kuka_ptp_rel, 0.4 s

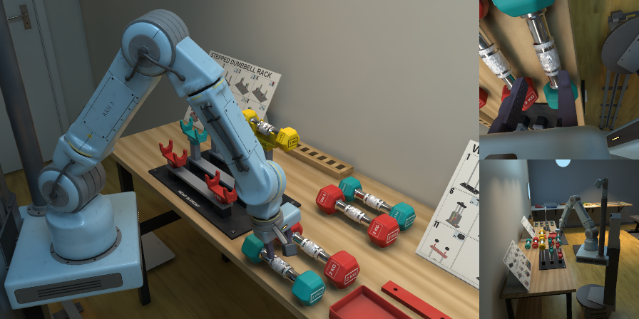R joints 32 32 4 120 8 26 -162, 471 -195 90, 16 6 -98, -90 -40 -17, 41. Torso joints 512. Base. Camera 234 -951 745, 19 86 -47, 97 -23 -2

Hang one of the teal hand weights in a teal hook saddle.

PTP_REL {A1 1.65, A2 2.31, A3 2.47, A4 0.13, A5 -2.19, A6 -3.01, A7 3.50}
